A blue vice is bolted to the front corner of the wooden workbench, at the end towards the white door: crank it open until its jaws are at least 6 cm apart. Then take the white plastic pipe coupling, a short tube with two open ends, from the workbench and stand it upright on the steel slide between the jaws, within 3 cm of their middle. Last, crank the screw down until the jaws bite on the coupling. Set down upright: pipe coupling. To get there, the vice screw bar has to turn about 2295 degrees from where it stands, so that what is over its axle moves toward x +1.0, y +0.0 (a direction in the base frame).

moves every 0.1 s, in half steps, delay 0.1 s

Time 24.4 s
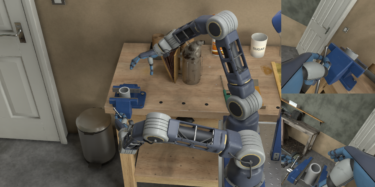C540 R488799647468588464406474520080t513489603i518589604m503590605r489590602e575722613 L470843615546513588589494455000t528434580i515402599m504466554r492468549e504777525

L591556490i508508504
L564590494
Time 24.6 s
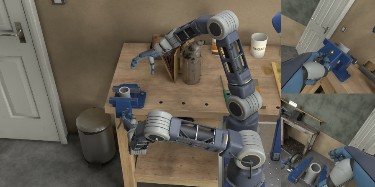C540 R489799647468588464405474520080t513489603i518589604m503590605r489590602e576722613 L480845613546512588589495455000t528434580i524395595m504466554r492468549e505773523

L519608501i500514507
L477610508i496515508
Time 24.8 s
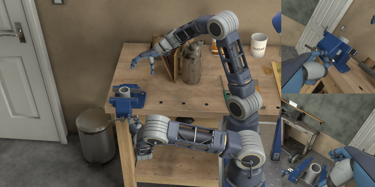C540 R489799647468588464405474520080t513489603i518589604m503590605r489590602e576722612 L484855613545512588589497455000t528434580i534398596m504466554r492468549e504778523

L436586513i490508505
L410552518i486506504
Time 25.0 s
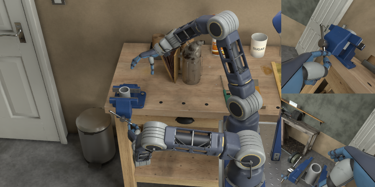C540 R489799647468588464405474520080t513489603i518589604m503590605r489590602e575722613 L480865614546512588589498454000t528434580i536412602m504466554r492468549e501789525

R503498500 L401498517i488501501
L411450514i492496499
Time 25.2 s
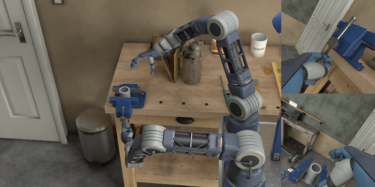C540 R488799647468588464405474520080t513489603i518589604m503590605r489590602e575722613 L470868616546512588589497454000t528434580i526419605m504466554r492468549e501796528

L444412509i496493498
L482392504i500487497
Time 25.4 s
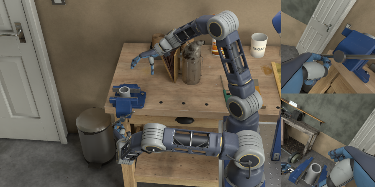C540 R489799647468588464405474520080t513489603i518589604m503590605r489590602e576722612 L463864617547512588588496453000t528434580i521424606m504466554r492468549e501796530

L530396497i500488497
L569416491i506491498
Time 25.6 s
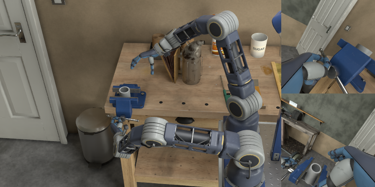C540 R489799647468588464405474520080t513489603i518589604m503590605r489590602e576722612 L462851618546513588589494454000t528434580i515414604m504466554r492468549e502787529

L595458488i509495499e519432481
L607506489i510502501
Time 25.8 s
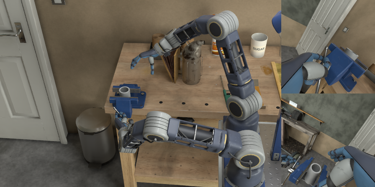C540 R489799647469588464405474520080t513489603i518589604m503590605r489590602e576722612 L470843616546512588589494455000t528434580i515402599m504466554r492468549e504777526

L593554491i509504502
L568588495i504508504
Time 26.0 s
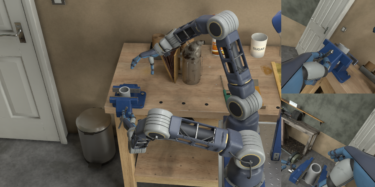C540 R489799647468588464405474520080t513489603i518589604m503590605r489590602e576722613 L480845615545512588589495455000t528434580i523395595m504466554r492468549e506772525

L524608500i501510506
L481614506i496512507
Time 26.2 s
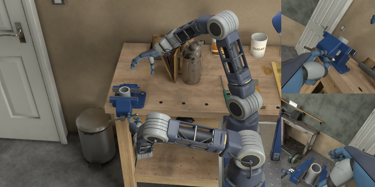C540 R489799647468588464405474520080t513489603i518589604m503590605r489590602e576722613 L485854615545512588589497455000t528434580i534396595m504466554r492468549e504778525

L437592511i491512507
L410556518i487507505
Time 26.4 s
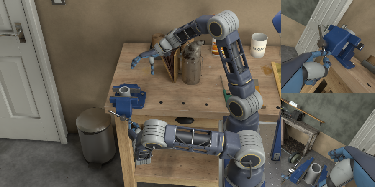C540 R489799647468588464405474520080t513489603i518589604m503590605r489590602e576722613 L481864615545512588589499454000t528434580i539408600m504466554r492468549e502788527

L400504519i487503502
L408456514i492499500
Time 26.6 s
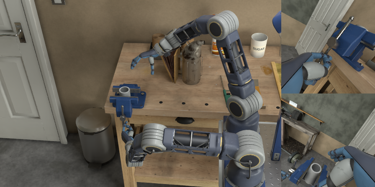C540 R489800647468588464405474520080t513489603i518589604m503590605r489590602e576722613 L471868617546512588589497454000t528434580i528419605m504466554r492468549e501796529

L441416509i495496499
L478394504i497492498
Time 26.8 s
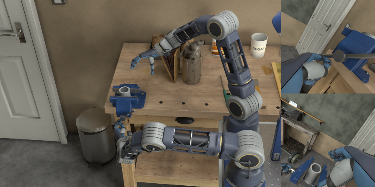C540 R489799647468588464405474520080t513489603i518589604m503590605r489590602e576722613 L462862619547512588589496454000t528434580i521424606m504466554r492468549e501796531

L527396497i499491498
L566414491i502491498
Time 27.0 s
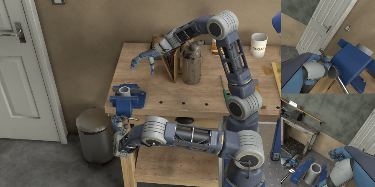C540 R488799647469588464405474520080t513489603i518589604m503590605r489590602e576722612 L462851619546513588589494454000t528434580i515418605m504466554r492468549e502788531

L594456487i506493498e520428483
L604494487i508497499
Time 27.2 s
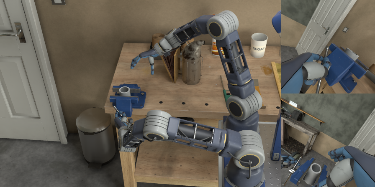C540 R489799647469588464405474520080t513489603i518589604m503590605r489590602e576722612 L469843618546512588589494455000t528434580i514405601m504466554r492468549e505777528

L573510491i508503501
R501498498 Li505506503
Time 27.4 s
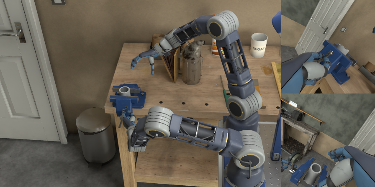C540 R489799647468588464405474520080t513489603i518589604m503590605r489590602e576722612 L479843616546512588589495455000t528434580i520398597m504466554r492468549e506772527

L508506499i504504502
Li504503502
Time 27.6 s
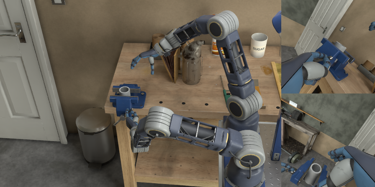C540 R489799647468588464405474520080t513489603i518589604m503590605r489590602e576722612 L481844616546512588589495454000t528434580i523402599m504466554r492468549e506771526

Li503504502
Li501506503
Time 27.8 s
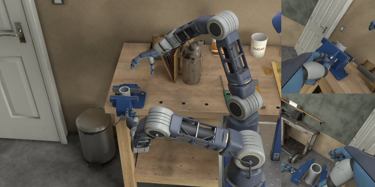C540 R489799647468588464405474520080t513489603i518589604m503590605r489590602e576722612 L481844616546513588589496454000t528434580i526402599m504466554r492468549e506772527

L506504499i499507503
L510506500i499508503
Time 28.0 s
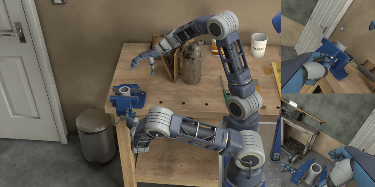C540 R489799647468588464405474520080t513489603i518589604m503590605r489590602e576722612 L481844616546513588589496454000t528434580i528403600m504466554r492468549e506772526

L514508501497500500500i498508503
L514510501497502500500i498509504
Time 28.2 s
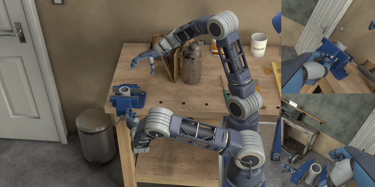C540 R488799647468588464405474520080t513489603i518589604m503590605r489590602e576722612 L481845616546513588589496454000t528434580i529403600m504466554r492468549e506772526

L514512501i497509504
L517512500i495512505
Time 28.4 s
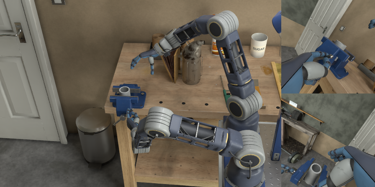C540 R488799647468588464405474520080t513489603i518589604m503590605r489590602e576722613 L482845616546513588589496454000t528434580i530402599m504466554r492468549e506772527

L518514499
L520516500i492514506
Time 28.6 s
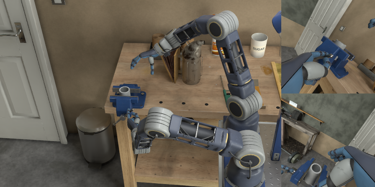C540 R488799647468588464405474520080t513489603i518589604m503590605r489590602e576722613 L482846616546513588589497454000t528434580i531401598m504466554r492468549e506772527

L520518500i491515506
L520520500i490516507
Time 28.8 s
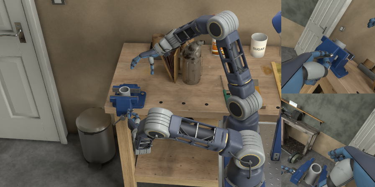C540 R488799647468588464405474520080t513489603i518589604m503590605r489590602e576722613 L483846616546513588589497454000t528434580i532400597m504466554r492468549e506773527

L500496500500500500500i488519508
Li487520509
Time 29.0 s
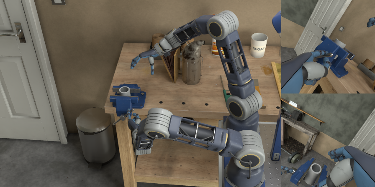C540 R489799647468588464405474520080t513489603i518589604m503590605r489590602e576722613 L483847616545513588589498454000t528434580i533399597m504466554r492468549e506773527

L506500499i489519507
Li491519505
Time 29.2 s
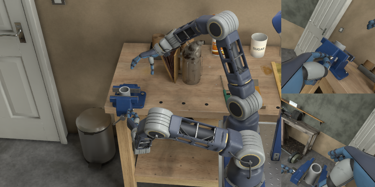C540 R489800647468588464405474520080t513489603i518589604m503590605r489590602e576722613 L482845616545513588589499455000t528434580i526405601m504466554r492468549e506773527

Li491520505
hold
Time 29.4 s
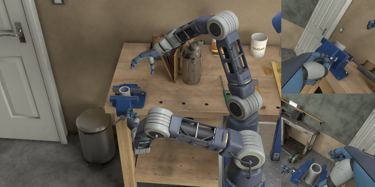C540 R489799647468588464405474520080t513489603i518589604m503590605r489590602e576722613 L482845616545513588589499455000t528434580i525406601m504466554r492468549e506773527

L510508497
L495502496i493520505
L477496491496500495500
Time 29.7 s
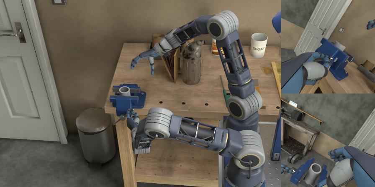C540 R489799647468588464405474520080t513489603i518589604m503590605r489590602e576722613 L482845616545513588589500455000t528434580i524407601m504466554r492468549e506773527

L468494466496500495500
L468494435496500495500
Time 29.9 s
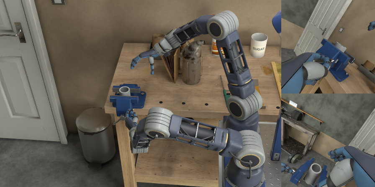C540 R489799647468588464405474520080t513489603i518589604m503590605r489590602e576722612 L479844616546513588589498454000t528434580i521415604m504466554r492468549e506772526

L472496410i496507501
L476494404498500496500i503491498
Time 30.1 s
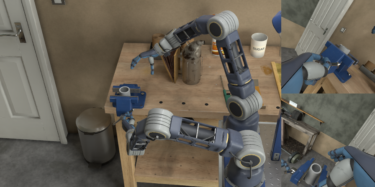C540 R489799647468588464405474520080t513489603i518589604m503590605r489590602e576722612 L476844610546514588589497454000t528434580i518424606m504466554r492468549e506771523

L480498411i506485497
L486498428500500497500i506485496
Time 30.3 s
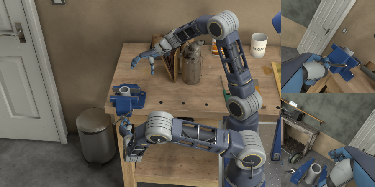C540 R489799647468588464405474520080t513489603i518589604m503590605r489590602e576722612 L473843599546514588589495454000t528434580i518423606m504466554r492468549e507770517

L492498457
L497498483
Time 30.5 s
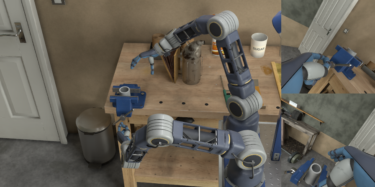C540 R489799647468588464405474520080t513489603i518589604m503590605r489590602e576722613 L471843591546513588589494454000t528434580i522412603m504466554r492468549e507769513

hold
Li501499500
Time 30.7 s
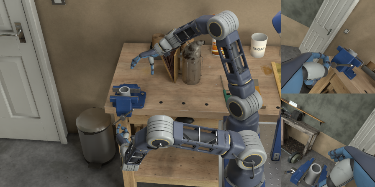C540 R488799647468588464405474520080t513489603i518589604m503590605r489590602e576722613 L470843589546513588589494454000t528434580i523408602m504466554r492468549e507769512

hold
hold
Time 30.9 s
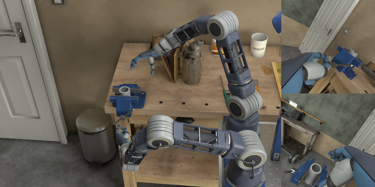C540 R488799647468588464405474520080t513489603i518589604m503590605r489590602e576722612 L470843589546513588589494454000t528434580i524408602m504466554r492468549e507769512

hold
hold
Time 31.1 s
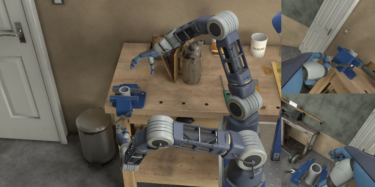C540 R488799647468588464405474520080t513489603i518589604m503590605r489590602e576722612 L470843589546513588589494454000t528434580i524407602m504466554r492468549e507769512

hold
hold
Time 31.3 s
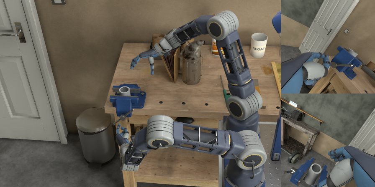C540 R488799647468588464405474520080t513489603i518589604m503590605r489590602e576722612 L470843589546513588589494454000t528434580i524407602m504466554r492468549e507769512

hold
hold
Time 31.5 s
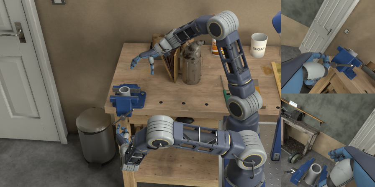C540 R488799647468588464405474520080t513489603i518589604m503590605r489590602e576722612 L470843589546513588589494454000t528434580i524407602m504466554r492468549e507769512

done
